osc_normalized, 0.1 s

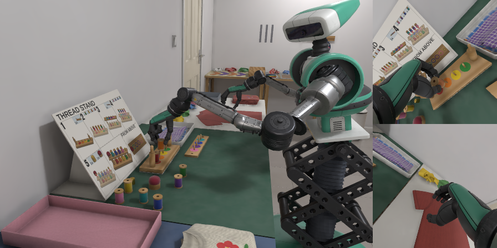R 451 -293 112, 27 -1 -96, 96 -5 27, 47, tips 14 16 124, 21 78 125, 4 78 125, -13 78 122, -28 80 110. L 660 292 96, 4 5 -100, -98 17 -3, 18, tips 15 -30 124, 24 -62 125, 6 -64 125, -10 -43 56, -22 -42 51. Base. Camera 331 1307 496, 21 -93 -30, -97 -22 1

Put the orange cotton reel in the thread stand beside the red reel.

[0.000, 0.000, 0.000, 0.000, 0.000, 0.000, 0.02, 0.000, 0.000, 0.000, 0.000, 0.000, 0.000, 0.000, 0.000, 0.000, 0.000, 0.000, 0.000, 0.000, 0.000, 0.000, 0.016, -0.009, -0.016, 0.000, 0.000, 0.000, 0.93, -0.001, 0.012, 0.006, 0.005, -0.006, 0.005, 0.001, -0.006, 0.006, 0.000, 0.000, 0.000, 0.000, 0.000, 0.000, 0.000, 0.000, 0.000]
